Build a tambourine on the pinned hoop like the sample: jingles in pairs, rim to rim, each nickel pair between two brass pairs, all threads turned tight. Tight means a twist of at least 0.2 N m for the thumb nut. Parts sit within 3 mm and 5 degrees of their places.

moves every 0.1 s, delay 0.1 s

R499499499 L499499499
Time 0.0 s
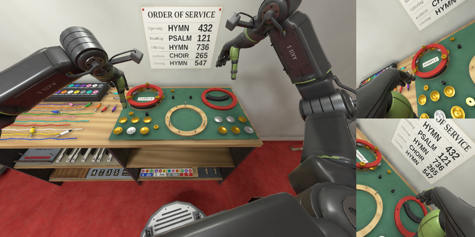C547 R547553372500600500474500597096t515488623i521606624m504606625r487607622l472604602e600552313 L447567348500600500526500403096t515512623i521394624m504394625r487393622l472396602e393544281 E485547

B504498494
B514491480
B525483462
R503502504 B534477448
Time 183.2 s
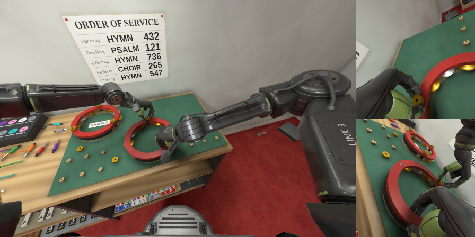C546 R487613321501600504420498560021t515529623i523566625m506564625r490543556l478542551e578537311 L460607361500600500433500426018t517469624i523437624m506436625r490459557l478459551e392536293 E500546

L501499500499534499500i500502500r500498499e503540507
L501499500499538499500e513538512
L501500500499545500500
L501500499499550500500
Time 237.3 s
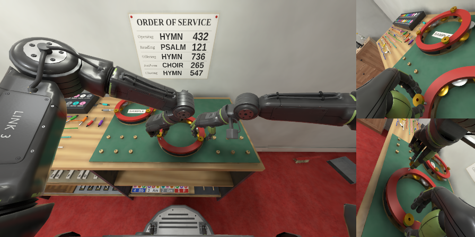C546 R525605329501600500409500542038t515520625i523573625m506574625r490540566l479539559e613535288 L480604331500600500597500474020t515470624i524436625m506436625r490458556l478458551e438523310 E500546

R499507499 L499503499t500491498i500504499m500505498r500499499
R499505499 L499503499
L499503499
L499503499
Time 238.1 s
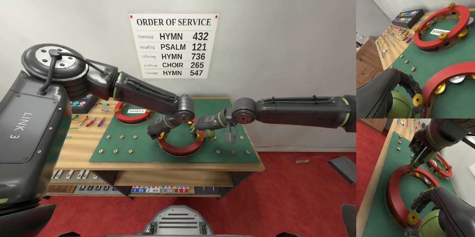C546 R525609329500600500409500542038t515520625i523573625m506574625r490540566l479539559e612537289 L480608331500600500597500474020t515471624i524436625m506436625r490457556l478458551e439526311 E500546

hold
hold
hold
R498499499
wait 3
R500499499499500500500t500513500i500489500m500488500 L499499499500506500500t501488497i499505499m499506498
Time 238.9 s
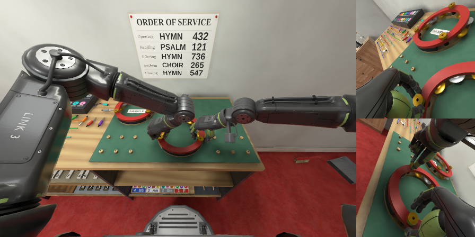C546 R525609329500600500409500542038t515520625i523573625m506574625r490540566l479539559e612537289 L480608331500600500597500474020t515471624i524436625m506436625r490457556l478458551e439526311 E500546

R500499498499501501500 L499499499500514500500
Rt500512500i500488500m500488500 L499500499500529500500t501487497i499506499m500507498
Rt500502499i500499499m500500499 L499500499500543500500e475497496
Rt501507497i499497498m500498498r500500497l500501498 L499500499500549500500
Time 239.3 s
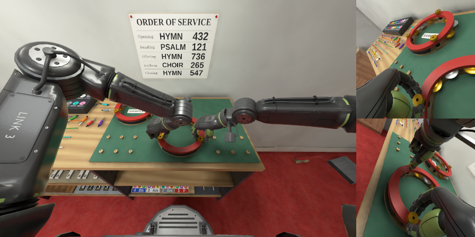C546 R525609328499600500410500543020t515530625i524565626m506564626r490540566l479539559e613537288 L480608331500600500588500452018t516470624i524437625m505436625r490457556l478458551e436524310 E500546

R499500499500501499500t502513495i499494497m500496496l501500497 L499500499500549499500t500487496
R499499499500505500500i499494498r500500497l501501497 L499500499500550499500
R499498498500511500500t502513496i499492498m500493498r500500497l501501498 L499500500500549500500
R499499498499520499500r500500497l500500498e502508500 L499500500500543500500e463499484
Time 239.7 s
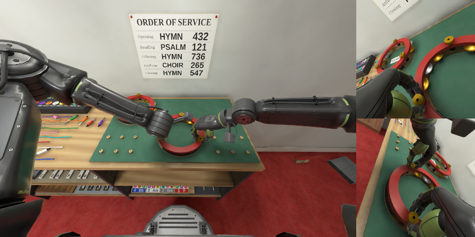C546 R525609329500600499411500546019t515531624i524565625m506565624r490540563l479539556e613537288 L480608331500600500531500405018t516470624i524437625m506437625r490457556l478458551e420523306 E500546

R499499498499528499500r500500497l500500498e502522502 L499500499500536500500
R500499499500533500500r500500497l500500498e501524504 L500500499500534499500
R500499499500539500500 L500501499499539499500
R500499499500543500500r500501497l500501498 L500501499499543500500e482492484
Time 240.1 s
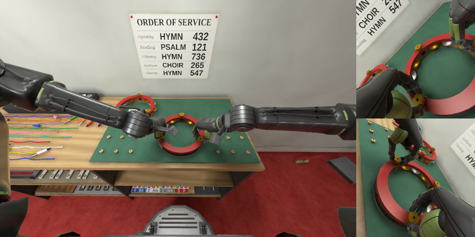C546 R525609328500600499435501576019t514531624i524565625m507564625r490540559l479540554e613544289 L480608331499600500472500404018t516470624i524437625m506437625r490457556l478458551e405523299 E500546

R500499499500533500500 L500501499500534500500
R500499500500520500500 L500500499500520499500
R500499500500513500500t503513496r499501499l500501499 L500500500500513499500
R500499499500512499500 L500501500499512500500e509487500
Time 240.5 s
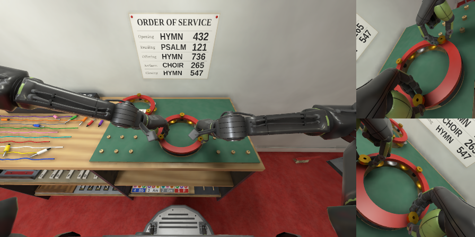C546 R526609329499600500478500598018t515530624i524564625m507564625r491541557l479541552e607547296 L480608331500600501430500429018t516470624i524437625m506437625r490457556l478458551e401519294 E500546

R500500499500512499500 L501501499499511500500
R500500499499512500500 L501501499499511500500
R500499499499511500500 L500501499500511500500e518483500
R500500499500511500500 L500500499500511501500e508495501
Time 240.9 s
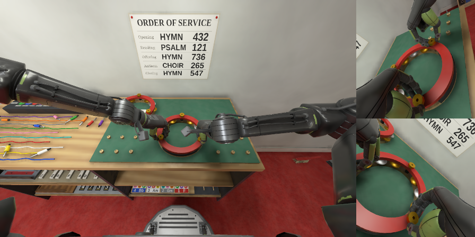C546 R526609329499600500497500600019t515530624i524564625m507564625r490542556l478542551e603547300 L480608331500600500418500443018t516470624i524437625m506437625r490457556l478458551e406513293 E500546

R500500499500514500500 L501501499500514501500
R500500499499519500500e482499512 L501501499499519500500t499487496m500506498e466550504
R500500499499522499500 L500501499499523500500e465560503
R500500500500523499500 L499501499499524500500e479553504
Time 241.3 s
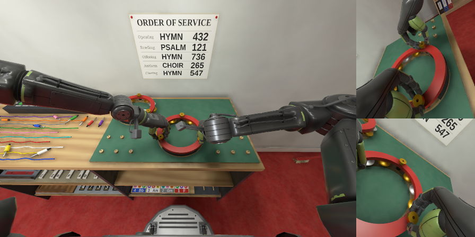C546 R525609329499600500520500598018t515530624i524564625m507563625r490542556l478542551e597548304 L480608331499600501407500463019t515471624i524438625m506438625r490457556l478458551e400520294 E500546

R500500499500527500500e475499513 L500501499499528500500e491548507
R501501499499536500500e466483515 L500501499499537500500
R500501499498544500500e458469514 L499501499499546500500
R500501499499548500500e457464510 L500501499499550500500
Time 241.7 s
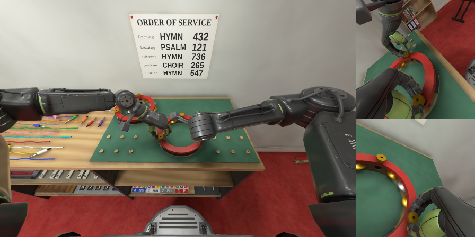C546 R525609329499600500559500580018t515530624i524564625m506563625r490542556l478542551e585545310 L480608331500600501400500506018t516471624i524438625m506437625r490457556l478458551e395540297 E500546

R501501499500543500500e463469505 L501501499499544500500
R501500499500524500500e479482501 L501501498500525500500
R501500499499507500500t504514496m499495498r500501499 L501500498500508500500
hold
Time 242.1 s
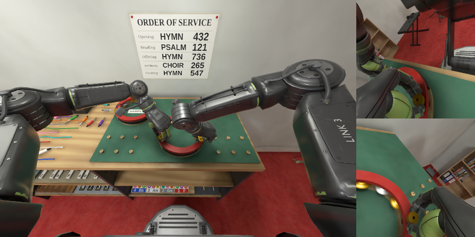C546 R526609328500600501593500536018t515530624i524564625m506563625r490542556l478542551e571532312 L481608331501600501420500560018t516470624i524437625m506437625r490457556l478458551e405546304 E500546

hold
R501499500500498501500t501509498i499495499m500497499 L501499498499498502500t499492498i499503499m500504499
R501498500500492501500t500502500i500499500m500499500 L501498498498493503500t500498500i500501500m500501500
R501498499500475501500t500499500i500501500m500502500 L501498499499476502500t500501500i500498500m500499500
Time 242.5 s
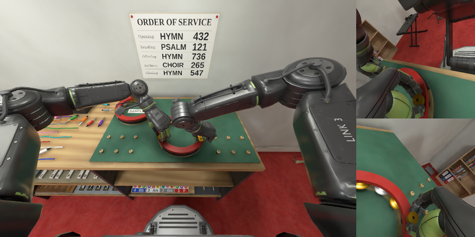C546 R526608328500600500593500536018t516530624i524564625m506563624r490543556l478542551e571532312 L480607331500600500420500560019t515470624i524437625m506437625r490457556l478458551e405546304 E500546

R501498499500458500500t500497500i500504500m500504500e521490492 L501499499500458501500t500503500i500496500m500496500
R500498499501454500500t499495500i500506500m500507500r500499501l500500501 L500499498500454500500t501505500i500493500m500493500r500501501l500500501
R500498498501456500500t499494500m501507501r500498504l500499504 L500498498500456500500t501506500i500494500m500494500r500502504l500500503e481478482
R501499498500462500500t499496500r500499503l500499503 L501499499501462500500t500504500l500501503e493470488
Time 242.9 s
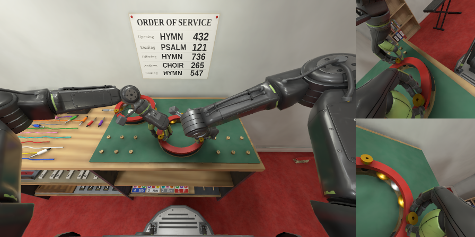C546 R526608328500600500563500578027t516526624i524568625m506567625r490542556l478542551e579529309 L480608331499600499401499513027t515474624i524433625m506432625r490457556l478458551e396542297 E500546

R501499499500470501500r500499506l501498505 L502498500501470500500t500501500i499499500r500501506l501502505
R501499500501475501500l500500503e522497488 L502498500500475500500e507470496
R501499500501476500500r500500504l500500503 L501499499500476500500r500500504l500500503
R500498499500476500500r500500502 L500499498500476500500l500500502e506482498
